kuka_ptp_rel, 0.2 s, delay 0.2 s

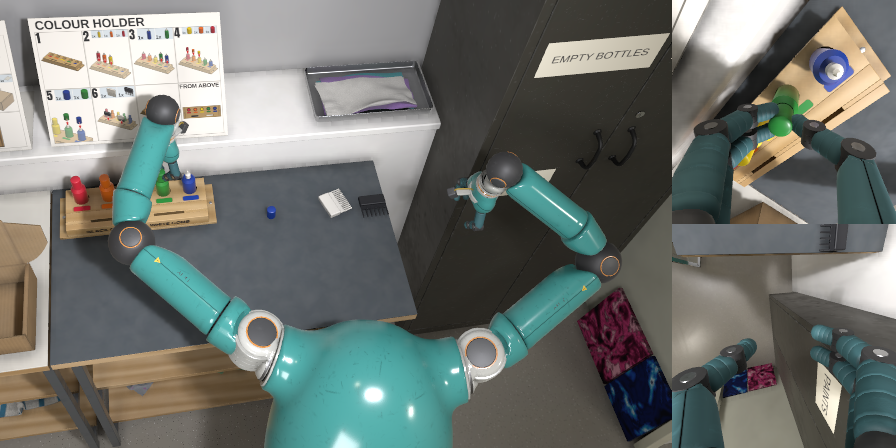R joints 140 85 -58 113 114 -107 53, 451 -220 222, 25 6 -97, 94 22 26, 53, tips 0 -36 145, 12 34 147, -12 34 147. L joints 126 92 -74 72 -87 105 -117, 560 503 115, 3 11 -99, -58 -80 -10, 10, tips 0 13 143, 12 -13 145, -12 -15 146. Torso joints 273. Base. Camera -494 200 1526, 56 -8 -83, 3 -99 11

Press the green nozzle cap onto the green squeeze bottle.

R: PTP_REL {A1 0.00, A2 -0.12, A3 -0.04, A4 -0.09, A5 -0.06, A6 -0.01, A7 0.01}
R: GRIP(53.3)
L: PTP_REL {A1 -0.49, A2 0.03, A3 -0.07, A4 -0.02, A5 0.03, A6 -0.62, A7 -0.09}
L: GRIP(0.0)
